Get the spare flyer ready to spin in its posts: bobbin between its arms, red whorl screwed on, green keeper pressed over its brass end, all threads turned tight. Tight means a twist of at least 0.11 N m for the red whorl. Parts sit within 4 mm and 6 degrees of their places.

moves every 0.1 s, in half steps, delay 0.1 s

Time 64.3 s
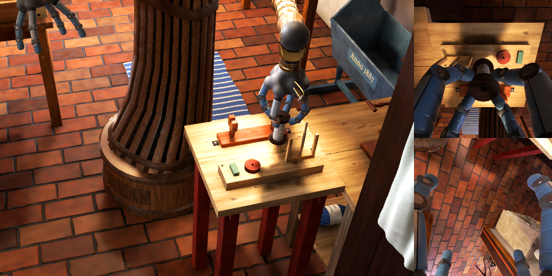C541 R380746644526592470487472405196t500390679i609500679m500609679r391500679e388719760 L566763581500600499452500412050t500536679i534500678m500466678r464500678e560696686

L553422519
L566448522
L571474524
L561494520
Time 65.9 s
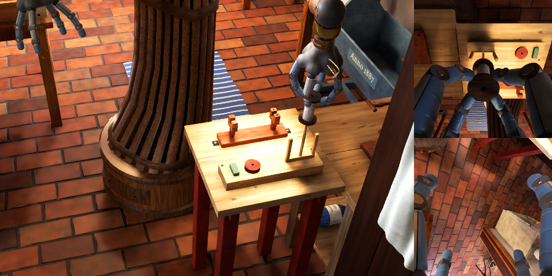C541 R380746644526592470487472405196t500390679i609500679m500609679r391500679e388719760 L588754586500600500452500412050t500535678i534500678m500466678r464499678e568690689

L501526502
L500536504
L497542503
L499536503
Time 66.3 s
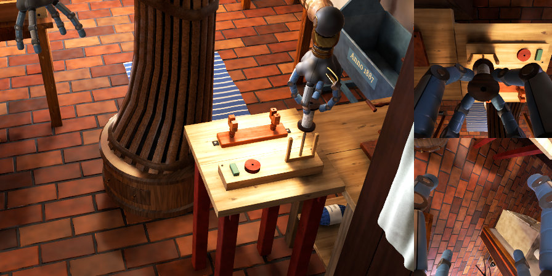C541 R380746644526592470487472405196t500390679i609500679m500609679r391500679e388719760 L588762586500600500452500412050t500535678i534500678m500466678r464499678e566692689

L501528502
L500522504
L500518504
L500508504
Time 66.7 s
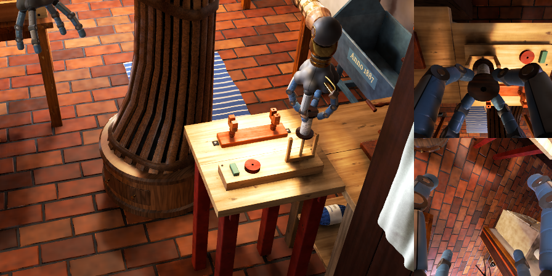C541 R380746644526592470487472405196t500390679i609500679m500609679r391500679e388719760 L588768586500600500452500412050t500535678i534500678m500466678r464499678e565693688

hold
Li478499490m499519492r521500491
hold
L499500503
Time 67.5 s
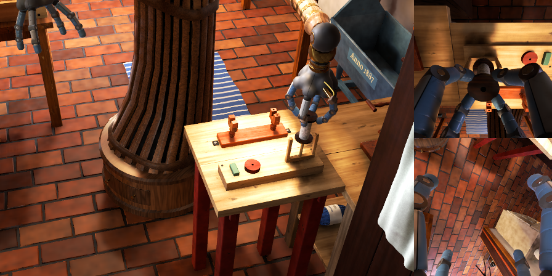C541 R380746644526592470487472405196t500390679i609500679m500609679r391500679e388719760 L588773586500600500452500412050t500535678i534499678m500465678r464499678e564694688

L500558504
L500556504
L499544503i478501490m500520491
L499530503
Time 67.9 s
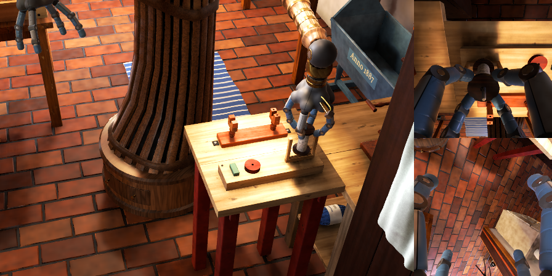C541 R380746644526592470487472405196t500390679i609500679m500609679r391500679e388719760 L588788586499600500452500412050t500535678i534499678m500465678r464499678e561695685

L500520504
L500514504
L499506503
hold
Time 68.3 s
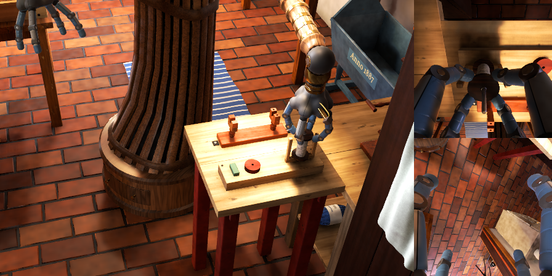C541 R380746644526592470487472405196t500390679i609500679m500609679r391500679e388719760 L588791586500600500452500412050t500535678i534499678m500465678r464499678e560696684

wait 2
Lt500493497i489500496m500510496r511500496
Lt500499500i499500500m500501500r501500500
Lt500501500i501500500m500499500r499500500
Lt500501500i501500500m500499500r499500500
Lt500502499i502500499m500498499r498500499
Lt500502500i502500500m500498500r498500500
Lt500507500i508501500m500493500r494500500
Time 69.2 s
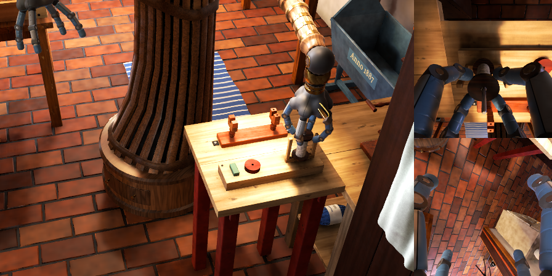C541 R380746644526592470487472405196t500390679i609500679m500609679r391500679e388719760 L588791586500600500452500412055t500538678i537499678m500463678r462499678e560696684

Lt500505500i507501500r495501500
Lt500504500i505501500
Lr499501500
L499488503
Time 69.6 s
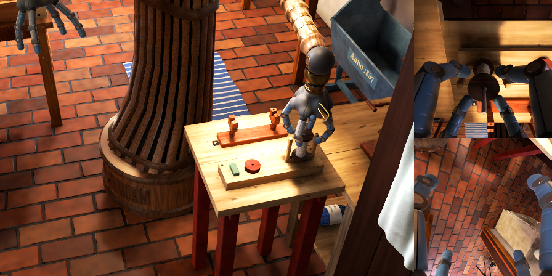C541 R380746644526592470487472405196t500390679i609500679m500609679r391500679e388719760 L588791586500600500452500412067t500544678i543500679m500457678r457500678e560696684

L499474503
L487466499
L462468492
L435476484
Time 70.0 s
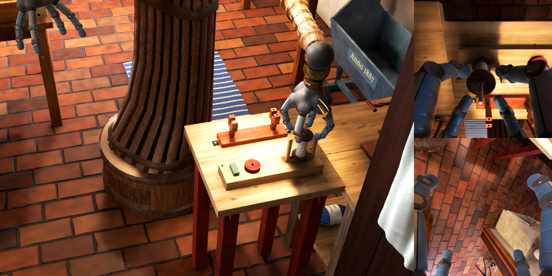C541 R380746644526592470487472405196t500390679i609500679m500609679r391500679e388719760 L585786585500600500452500412068t500544678i543500679m500456678r457500678e561696685

L415488479
L409502475
L408512478
L411520479
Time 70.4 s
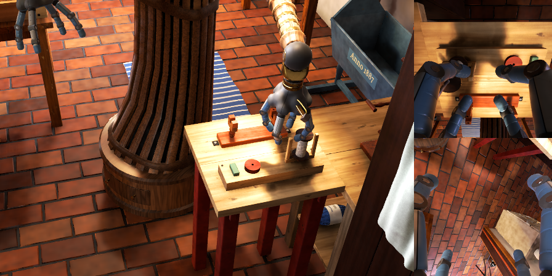C541 R380746644526592470487472405196t500390679i609500679m500609679r391500679e388719759 L567785580500600500452500412068t500544678i543500679m500456678r457500678e556698684

L413528480
L426538483
L446552490
L470552495
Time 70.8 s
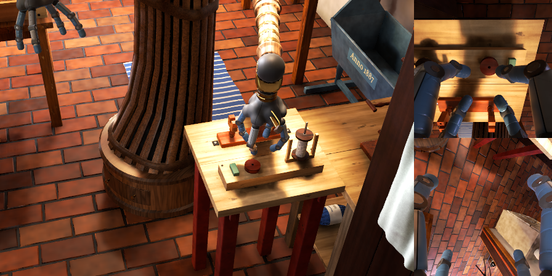C541 R380746644526592470487472405196t500390679i609500679m500609679r391500679e388719760 L550793575500600500452500412068t500544678i543500679m500456678r457500678e549701679

L488542498
L498524501
L500508504
hold
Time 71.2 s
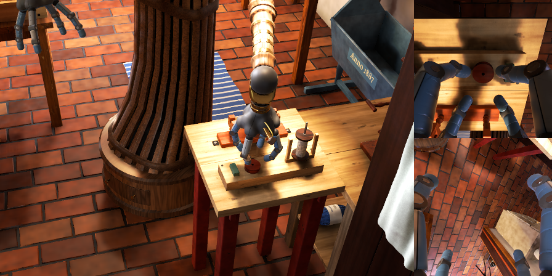C541 R380746644526592470487472405196t500390679i609500679m500609679r391500679e388719760 L547802575500600500452500412068t500544678i543500679m500456678r457500678e546702675

hold
hold
L501510502
L501524502
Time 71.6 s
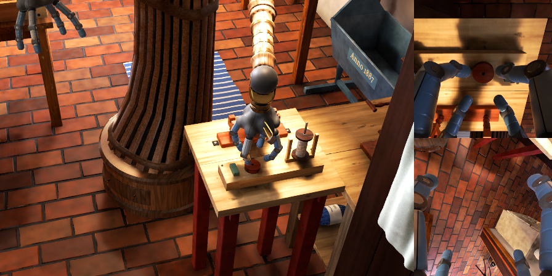C541 R380746644526592470487472405196t500390679i609500679m500609679r391500679e388719760 L547802575500600500452500412068t500544678i543500679m500456678r457500678e546702676

L499532503
L499536503
L500534504
L502528504
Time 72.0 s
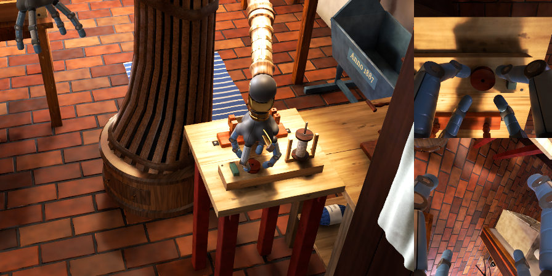C541 R380746644526592470487472405196t500390679i609500679m500609679r391500679e388719760 L547810575500600500452500412068t500544678i543500679m500456678r457500678e544702673

L499520503
L499514503
L499506503
hold
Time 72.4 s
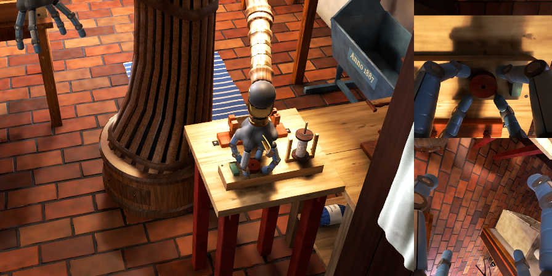C541 R380746644526592470487472405196t500390679i609500679m500609679r391500679e388719760 L547815575500600500452500412068t500544678i543500679m500456678r457500678e543702670

hold
L502498504t500498500i498500500m500502500r502500500
Lt500496500i496500500m500504500r504500500
hold
Lt500496500i496500500m500504500r504500500
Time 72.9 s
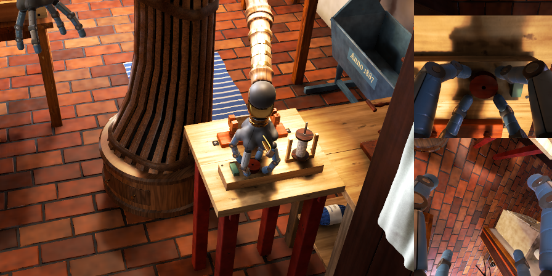C541 R380746644526592470487472405196t500390679i609500679m500609679r391500679e388719760 L547815575500600500452500412063t500541678i541500679m500459678r459500678e543702670

Lt500496500i496500500m500504500r504500500
Li496500500m500504500r504500500
Lt500496500i496500500m500504500r504500500
Lt500496500i496500500m500504500r504500500
Li496500500m500504500r504500500
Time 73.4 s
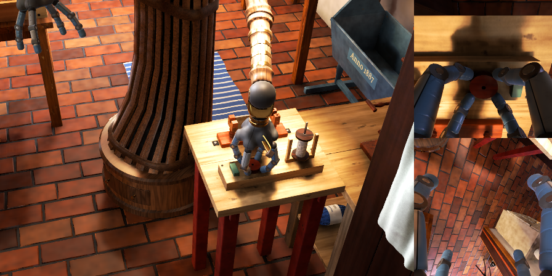C541 R380746644526592470487472405196t500390679i609500679m500609679r391500679e388719760 L547815575500600500452500412052t500535678i535500679m500464678r464500678e543702670

Lt500496500i496500500m500504500r504500500
Lt500501500i499500500m501500500r500499500
Lt500495498i492500497m500508497r508500497
Lt500490495i484500492m500516492r516500492
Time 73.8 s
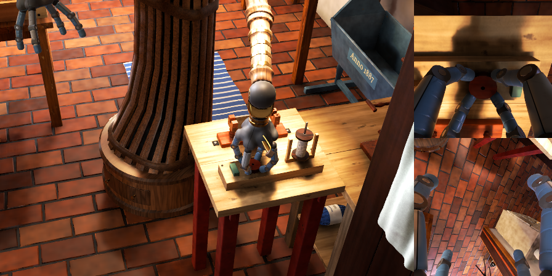C541 R380746644526592470487472405196t500390679i609500679m500609679r391500679e388719760 L547815575500600500452500412048t500534678i533500679m500466679r466500679e543702670

Lt500485493i478500489m500521489r522500489
L499494503m500520490
L499480503t500487494i480500490m500519491r520500491
L500462504500498500500
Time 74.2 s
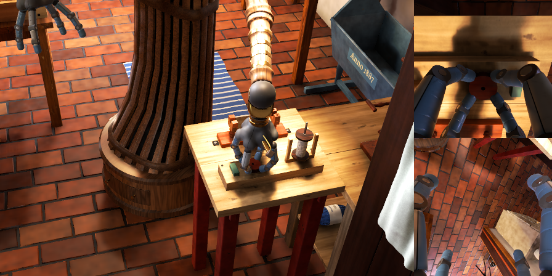C541 R380746644526592470487472405196t500390679i609500679m500609679r391500679e388719760 L547814575500600500452500412044t500532678i532500678m500468677r468500678e543702670

L507438506500492500500
L516420508500486500500
L526408511500484500500
L531406513500482500500e516500524
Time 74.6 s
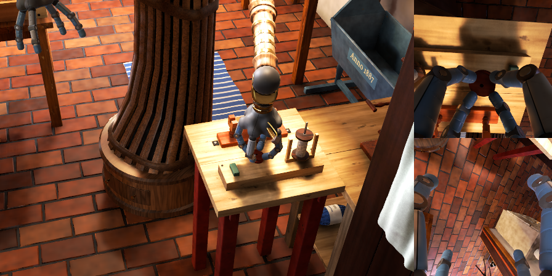C541 R380746644526592470487472405196t500390679i609500679m500609679r391500679e388719760 L550800575500600499458499409039t500530677i529500677m500471677r471500677e546702676

L544412516502480499500
L553418519502480499500
L563422521501482502500i482500491m500518491r516501492
L566428522501482502500
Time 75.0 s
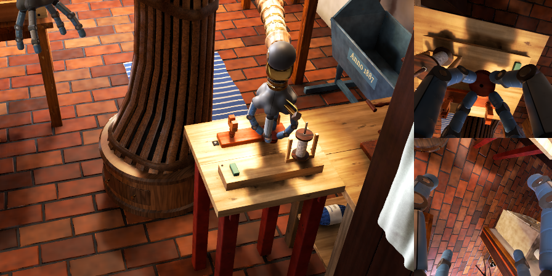C541 R380746644526592470487472405196t500390679i609500679m500609679r391500679e388719760 L562779579500600499473499404039t500530677i529500677m500471677r471500677e552702684

L571438524502480499500
L573450524502480499500
L573470524500482500500
L568488523500482500500
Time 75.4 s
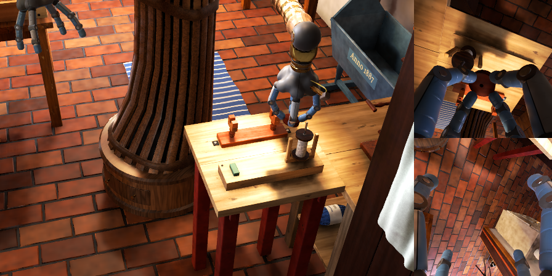C541 R380746644526592470487472405196t500390679i609500679m500609679r391500679e388719760 L578769584500600499488499401039t500530677i529500677m500471677r471500677e557699687

L561498520500484500500
L544504516500488500500
L524510510
L507512506t500490496i481499491r516501493
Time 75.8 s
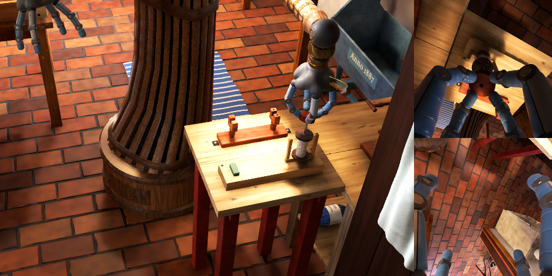C541 R380746644526592470487472405196t500390679i609500679m500609679r391500679e388719759 L587770587499600499497499400039t500530677i530500677m500471677r471500677e559697688

L499508503
hold
hold
hold
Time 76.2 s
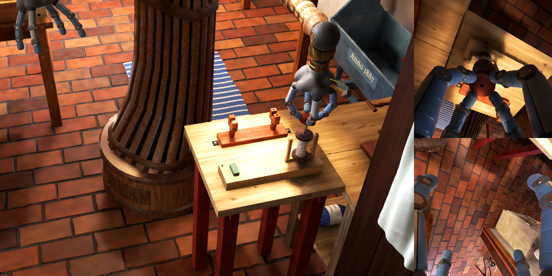C541 R380746644526592470487472405196t500390679i609500679m500609679r391500679e388719759 L588772587500600499497499400039t500530677i529500677m500471677r471500677e559697688

L497498503504500494500
L496496500509500490500
L492496497513500484500
L491498495517500480500
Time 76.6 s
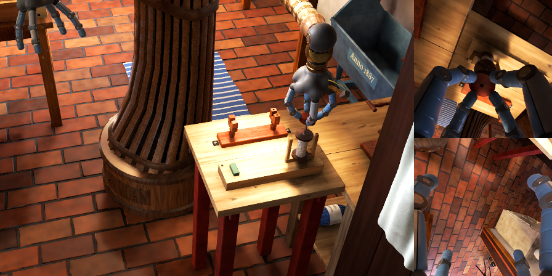C541 R380746644526592470487472405196t500390679i609500679m500609679r391500679e388719759 L587772586507600505497506400039t500530677i529500677m500471677r471500677e560696685

L491500495516500480500i481499489m500519490r515501493
L495504498511500485500e491496469
L496510502
L497512503
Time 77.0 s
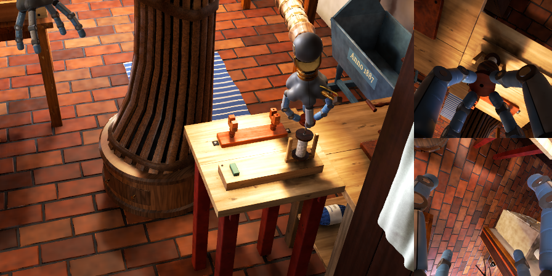C541 R380747644526592470487472405196t500390679i609500679m500609679r391500679e388719759 L586773585518597514498515401039t500530677i529500677m500471677r470500677e558695679

L500508504
hold
hold
hold
L499510503
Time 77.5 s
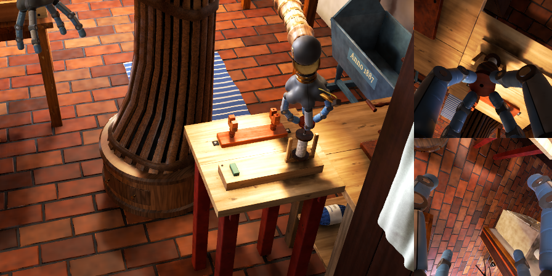C541 R380746644526592470487472405196t500390679i609500679m500609679r391500679e388719759 L586775585518597514498515401039t500530677i529500677m500471677r470500677e558695679

L500524504
L500532504
L499532503
L499524503i480498489m501519490r514501494
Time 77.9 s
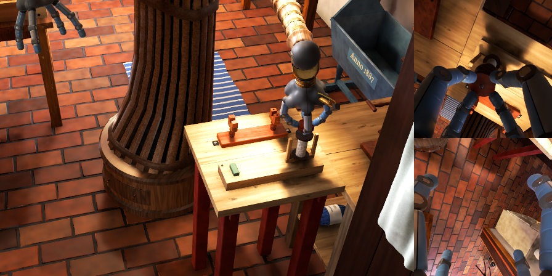C541 R380746644526592470487472405196t500390679i609500679m500609679r391500679e388719759 L586779585518597514498515401039t500530677i529500677m500471677r470500677e557696678

L499514503500502500500
L500506504500514500500
L498500505499528498500t500489495i482500491m500517492r518500491
L497500508498546501500
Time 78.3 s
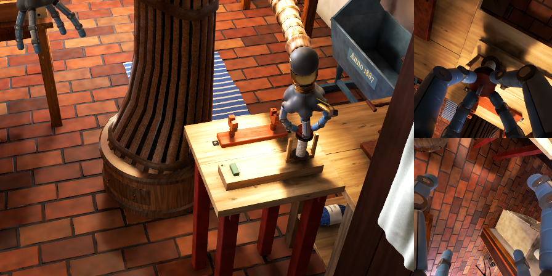C541 R380746644526592470487472405196t500390679i609500679m500609679r391500679e388719760 L586783585519597513491515402039t500530677i529500677m500471677r470500677e557696679

L497500508498564501500
L498500510500582500500
L498500512500592500500
L500500511501596502500
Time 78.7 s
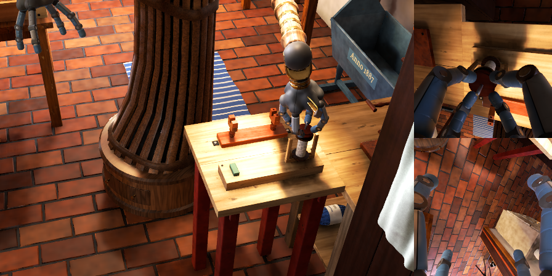C541 R380746644526592470487472405196t500390679i609500679m500609679r391500679e388719759 L586783586524597502443515419039t500529677i529500678m500471677r471499677e561697689

L500500511501596502500
L503500512501596502500
L503500512501596502500e549462538
L504500509501594502500e551454529
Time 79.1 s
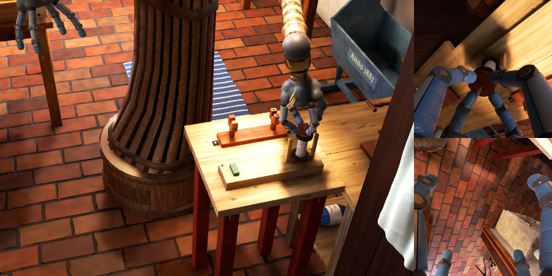C541 R380746644526592470487472405196t500390679i609500679m500609679r391500679e388719759 L586783587519597486404516478039t500529677i529500677m500470677r471499677e570691700

L504500509501592502500r517501492e549452519
L506500508501588502500e546452507
L505500507502584504500
L507500506502582504500
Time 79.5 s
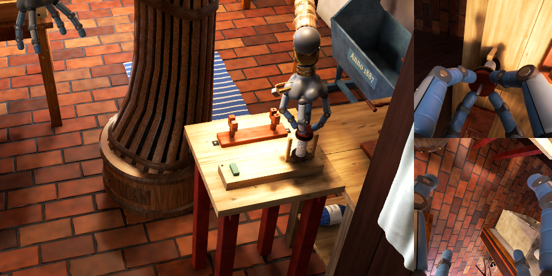C541 R380746644526592470487472405196t500390679i609500679m500609679r391500679e388719759 L587783588506597477412516544039t500529677i529500677m500470677r471499677e580681703

L506500504501580502500
L506500504502578499500
L505500502502576499500
L505500502503576501500
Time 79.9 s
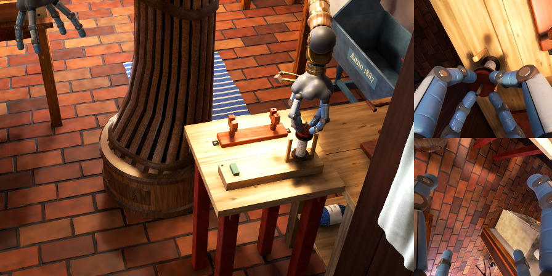C541 R380746644526592470487472405196t500390679i609500679m500609679r391500679e388719759 L588783588492597478452516587039t500529677i529500677m500470677r471499677e585673698

L504500500503576501500t500490495m499518490r517502492
L504500500502576499500
L504500500502576499500
L504500498502580499500
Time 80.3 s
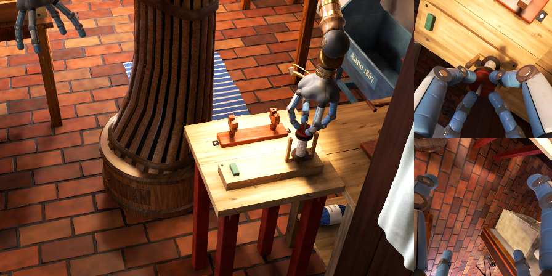C541 R380746644526592470487472405196t500390679i609500679m500609679r391500679e388719759 L588783588481597486508516598039t500529677i529500678m500470677r471500677e586669689

L503500497502582499500
L503500497502584499500
L502500495501588497500
L500500496501592497500e468506433
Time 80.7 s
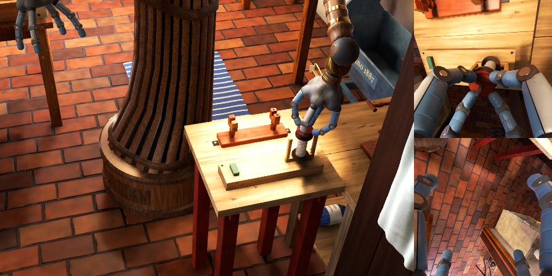C541 R380746644526592470487472405196t500390679i609500679m500609679r391500679e388719759 L589784587476597498558516580039t500529677i529500678m500470677r471500677e584666679

L498500496501596497500e455530445
L495500498499596498500e460524452
L495500498499594498500e467512453
L493500499501596497500e472506460
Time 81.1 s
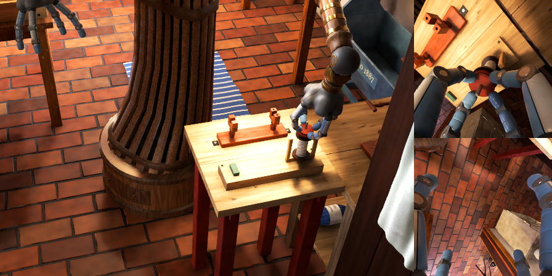C541 R380746644526592470487472405196t500390679i609500679m500609679r391500679e388719760 L589784586482597515598516513039t500529677i529500677m500470677r471500677e576670666

L491500499501596497500
L491500499499596498500e487506484
L492500501499594498500e492508497
L491500504500594500500e494514507
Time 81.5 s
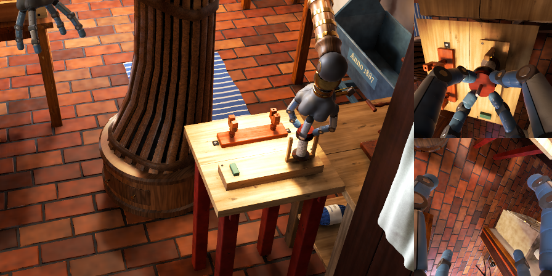C541 R380746644526592470487472405196t500390679i609500679m500609679r391500679e388719760 L588784585498597523582515444039t500530677i529500677m500471677r471500677e574670663

L493500503500596500500e502510514
L492500506498596501500
L492500506498594501500
L494500507500566500500i481499490r516501493
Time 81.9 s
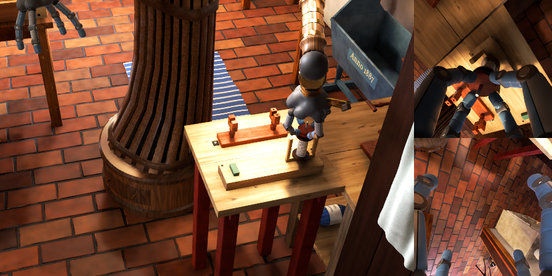C541 R380746644526592470487472405196t500390679i609500679m500609679r391500679e388719759 L587784585512597520532515406039t500530677i529500677m500471677r471500677e576671666

L497500503500526500500
hold
hold
L499498503500500500500
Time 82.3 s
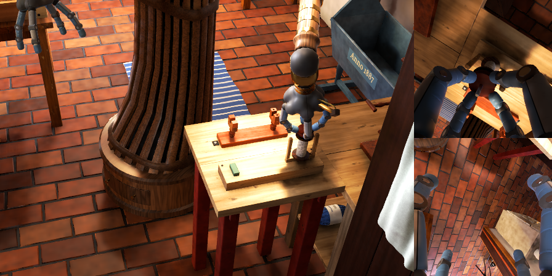C541 R380746644526592470487472405196t500390679i609500679m500609679r391500679e388719759 L587784585518597515503515401039t500529677i529500677m500470677r471500677e578669668

hold
hold
hold
hold
L499498503498498501500t500495498i490500496m500510496r508501497
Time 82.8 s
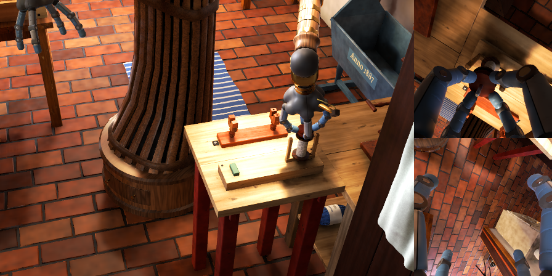C541 R380746644526592470487472405196t500390679i609500679m500609679r391500679e388719759 L587784585518597516503515401039t500529677i529500677m500470677r471500677e578669668

L499500503498496501500t500499500i499500500m500501500r501500500
L499500503498492501500t500501500i501500500m500499500r499500500
L500500504498484501500t500502500i502500500m499498500r498500500
L503502503497464503500t500503500i503500500m499497500r498501500
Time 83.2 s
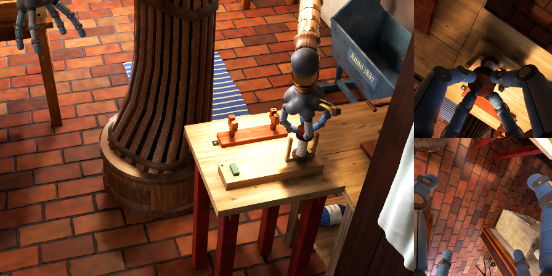C541 R380746644526592470487472405196t500390679i609500679m500609679r391500679e388719759 L586784585517597515507514401041t500531677i530500678m501470677r470499677e578669668

L506502504492442506500t500503500i503500500m499497500r497501500
L507502506490424506500t500507501i511500501m499491501r493501501
L508504508487410505500t500507501i513501502m499489502r492500501
L505504507486404504500m498488502
